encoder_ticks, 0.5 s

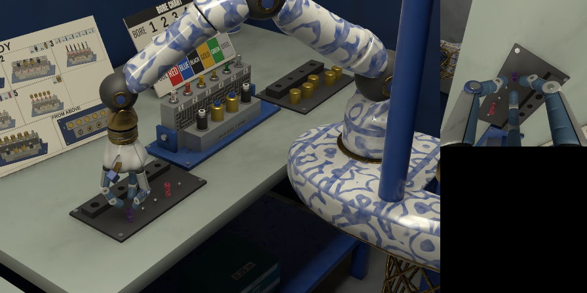R joints -54 47 -2 81 2 52 51, 391 436 64, -1 0 -100, 100 0 -1, 23, tips 0 -20 147, 17 10 147, -17 10 147. Torso joints 542. Base. Camera -531 1280 938, 54 -67 -52, -78 -62 -1
1435,2580,2026,2972,2071,2643,2630,23,0,-20,147,17,10,147,-17,10,147,542,0,0,2048

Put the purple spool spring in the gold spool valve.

1435,2609,2027,2973,2071,2614,2629,16,0,-16,147,14,7,147,-13,7,147,542,0,0,2048
